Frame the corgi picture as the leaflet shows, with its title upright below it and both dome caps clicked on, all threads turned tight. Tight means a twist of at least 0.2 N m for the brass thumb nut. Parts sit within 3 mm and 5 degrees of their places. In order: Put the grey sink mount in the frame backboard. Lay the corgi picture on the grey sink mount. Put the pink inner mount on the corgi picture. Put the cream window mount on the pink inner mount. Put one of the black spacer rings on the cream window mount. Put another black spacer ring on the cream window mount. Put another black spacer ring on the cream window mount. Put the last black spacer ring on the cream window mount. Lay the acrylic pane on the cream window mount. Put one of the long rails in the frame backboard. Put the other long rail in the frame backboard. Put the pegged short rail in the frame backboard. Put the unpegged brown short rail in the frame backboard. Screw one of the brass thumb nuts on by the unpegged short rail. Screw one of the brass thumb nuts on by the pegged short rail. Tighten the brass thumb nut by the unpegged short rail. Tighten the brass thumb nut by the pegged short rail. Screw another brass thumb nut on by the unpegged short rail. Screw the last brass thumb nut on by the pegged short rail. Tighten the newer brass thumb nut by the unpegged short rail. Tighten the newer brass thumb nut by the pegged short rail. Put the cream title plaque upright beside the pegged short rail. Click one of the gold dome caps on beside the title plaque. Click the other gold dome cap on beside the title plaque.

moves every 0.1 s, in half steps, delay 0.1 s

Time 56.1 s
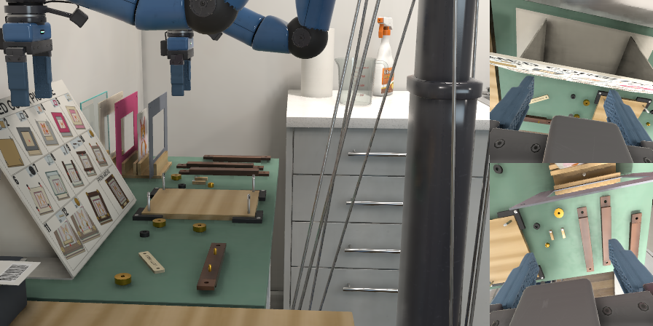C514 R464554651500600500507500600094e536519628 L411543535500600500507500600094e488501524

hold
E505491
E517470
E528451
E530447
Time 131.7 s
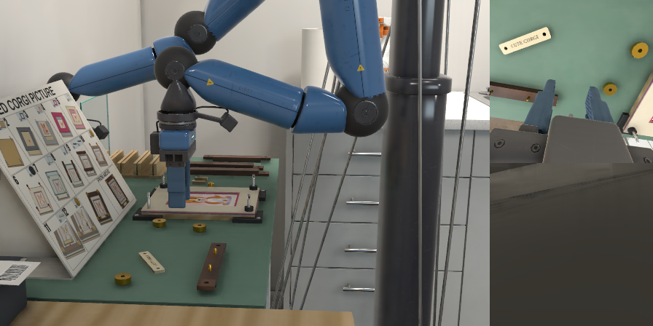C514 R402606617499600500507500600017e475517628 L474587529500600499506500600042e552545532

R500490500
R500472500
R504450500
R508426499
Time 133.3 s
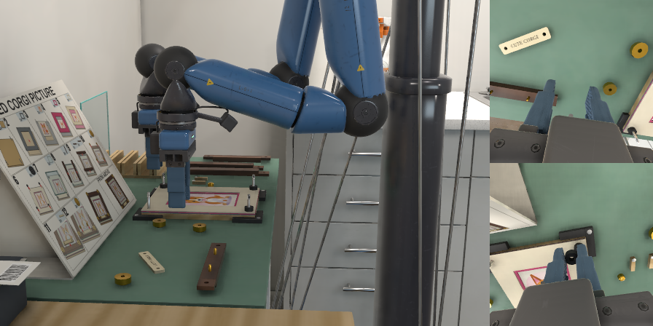C514 R455590606499600500507500600017e529546634 L474587529500600499506500600042e552545532

R505486403
R483482397
R473482400
R473482406
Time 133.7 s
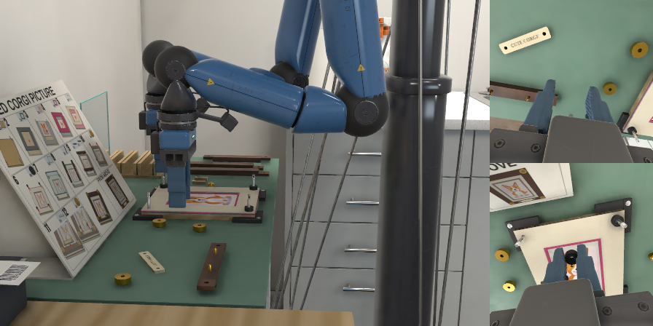C514 R458586587499600501507499600017e525544629 L474586529500600499506501600042e552545532

R481492427
R489508457
R495516480
hold
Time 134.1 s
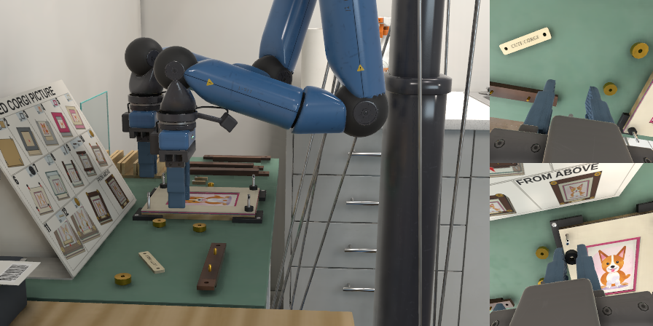C514 R454585571500600501507499600017e516541619 L474587529500600500506500600042e552545532

hold
hold
hold
R502516500
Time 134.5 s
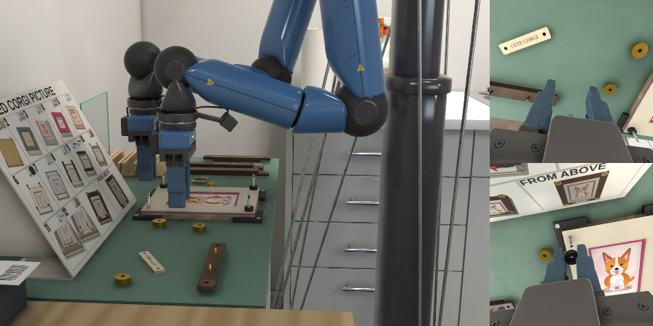C514 R454587571500600500507500600017e516541619 L474587529500600499506501600042e552545532

R502530500
R502532500
R500528500
R500528500
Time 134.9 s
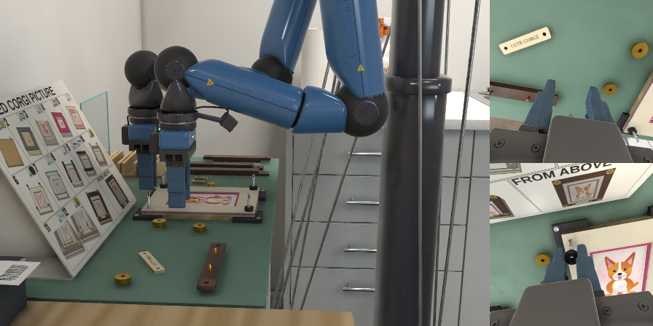C514 R454592570500600500507500600017e517541620 L474587529500600500506500600042e552545532

R500532500
R500534500
R500532500500500500511
R500518502
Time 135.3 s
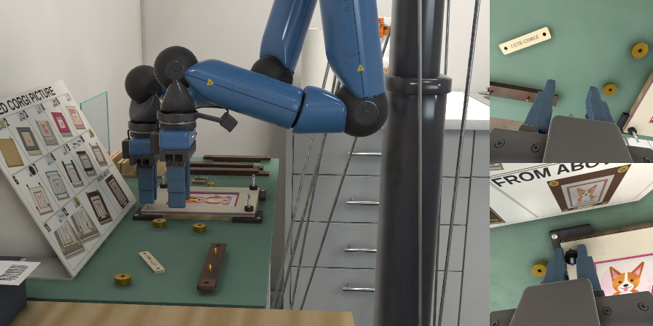C514 R454599570500600500507500600017e517541620 L474587529500600499506500600042e552545532

hold
R500500500
hold
hold
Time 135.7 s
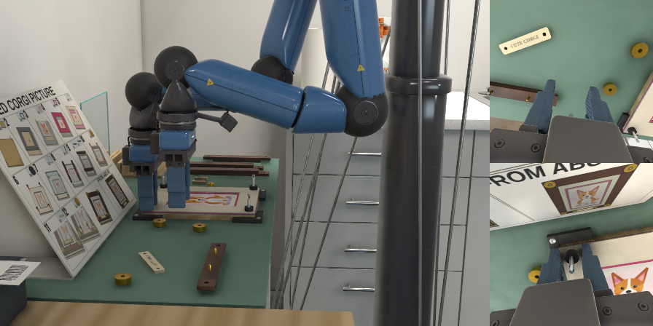C514 R454601571500600500507500600028e517541620 L474587529500600499506501600042e552545532

R500496500
R500482500
R500462500
R502436504
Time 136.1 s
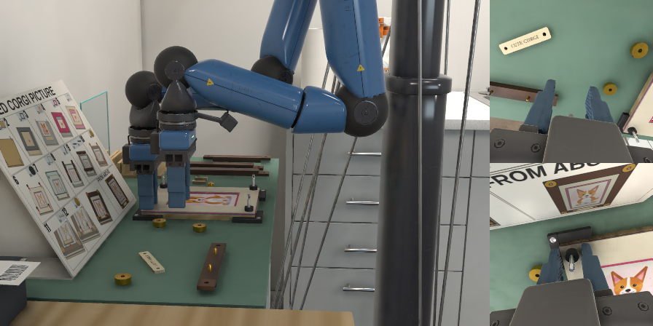C514 R454600570500600500507500600028e517541620 L474587529500600500506500600042e552545532

R505422512500500500514
R511434543
R519456575
R525480595500500498500
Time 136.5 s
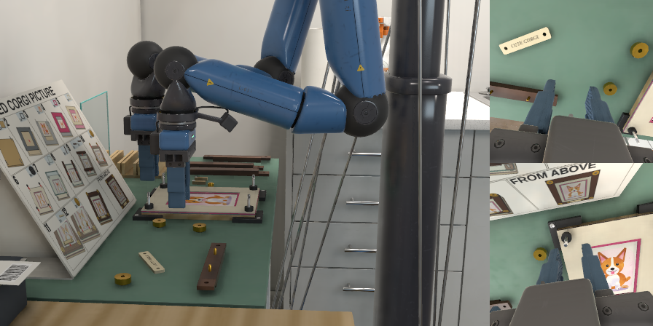C514 R455585575499600500507500600035e518542622 L474587529500600500506500600042e552545532

R527496602
R527502602
R527502600
R527502602
